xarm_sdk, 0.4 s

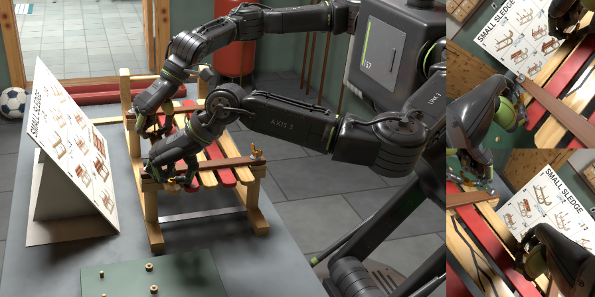R 652 -18 140, 0 -1 -100, 94 35 0, 4, tips 18 32 106, 19 57 108, 7 45 63, -10 43 56, -22 42 51. L 650 189 140, 0 -1 -100, -94 34 0, 4, tips 18 -33 106, 18 -59 108, 7 -45 62, -10 -42 56, -22 -42 51. Base. Camera 791 1019 703, -25 -83 -49, -96 26 4
right.set_servo_cartesian([652.1, -17.6, 140.4, -179.8, 0.6, 110.5])
right.set_gripper_position(33)
right.move_thumb(17.9, 32.3, 106.4)
right.move_index(18.5, 57.0, 108.1)
right.move_middle(6.6, 44.9, 62.5)
right.move_ring(-10.1, 43.2, 55.9)
right.move_little(-22.0, 42.1, 51.1)
left.set_servo_cartesian([649.7, 189.2, 140.5, -179.9, -0.3, -110.0])
left.set_gripper_position(34)
left.move_thumb(17.7, -32.9, 106.5)
left.move_index(18.4, -58.7, 108.3)
left.move_middle(6.5, -44.7, 62.4)
left.move_ring(-10.0, -42.2, 56.2)
left.move_little(-21.6, -41.6, 51.1)
base.move(0.0, 0.0, 0.0)

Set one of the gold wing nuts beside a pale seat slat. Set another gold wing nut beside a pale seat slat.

right.set_servo_cartesian([652.4, -18.1, 139.1, -179.6, 0.6, 110.5])
right.set_gripper_position(172)
right.move_thumb(17.1, 21.3, 107.3)
right.move_index(17.2, 71.2, 107.4)
right.move_middle(6.6, 43.9, 67.5)
right.move_ring(-10.1, 42.7, 58.9)
right.move_little(-21.5, 40.6, 54.1)
left.set_servo_cartesian([649.7, 189.2, 138.5, -180.0, -0.3, -110.0])
left.set_gripper_position(169)
left.move_thumb(16.6, -21.8, 107.3)
left.move_index(16.2, -71.1, 107.4)
left.move_middle(6.5, -43.7, 67.4)
left.move_ring(-9.9, -40.2, 58.7)
left.move_little(-21.6, -40.2, 53.6)
base.move(0.1, -0.1, 0.0)
